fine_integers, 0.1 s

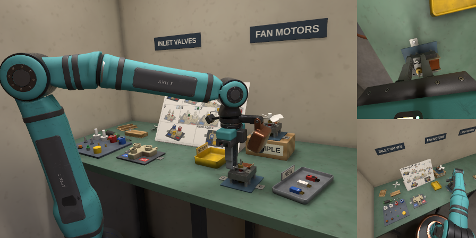R 386 -292 61, 0 0 -100, 99 11 0, 22. Camera -300 -704 411, 72 65 -24, 66 -75 -7
38610,-29210,6124,-20991,-23367,-59,2183

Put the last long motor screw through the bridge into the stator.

38652,-29135,7011,-20992,-23368,-62,2183
